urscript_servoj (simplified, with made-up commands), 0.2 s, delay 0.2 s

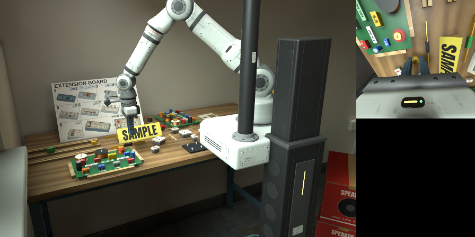R joints -56 42 104 0 35 -32, 359 440 85, -1 -2 -100, 100 -2 -1, 20. Torso joints 572. Base. Camera -860 716 544, 88 -36 -31, -39 -92 -2
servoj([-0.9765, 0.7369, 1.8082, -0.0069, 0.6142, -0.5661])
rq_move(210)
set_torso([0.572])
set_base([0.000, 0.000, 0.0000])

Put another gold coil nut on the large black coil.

servoj([-1.1213, 0.8637, 1.5328, 0.0065, 0.7547, -0.7437])
rq_move(255)
set_base([0.000, 0.000, -0.0004])
